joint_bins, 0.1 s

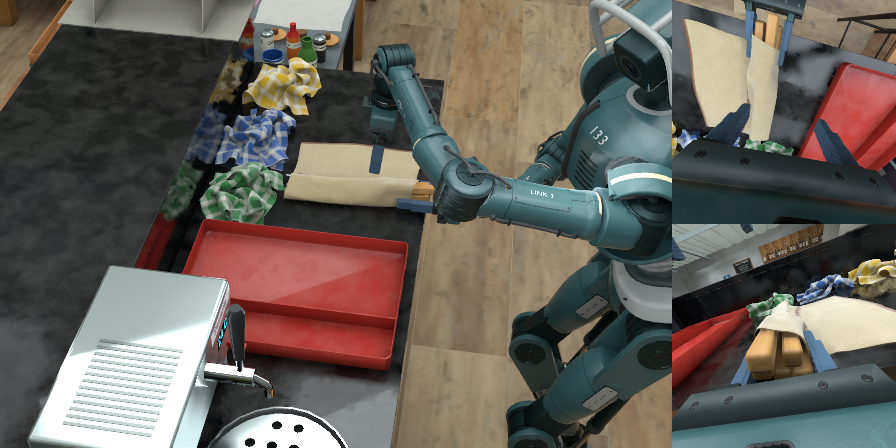R joints 14 17 -60 116 -61 -67 -104, 467 -38 16, 100 1 0, 1 -100 -7, 53. L joints 101 11 -81 73 92 -101 63, 520 16 163, 10 1 -100, 0 100 1, 90. Torso joints 414. Base. Camera 372 1545 1359, 11 -73 -67, -99 -16 1

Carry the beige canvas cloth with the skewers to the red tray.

126 127 131 130 130 130 139 106 128 128 128 128 128 128 128 209 128 128 128 128
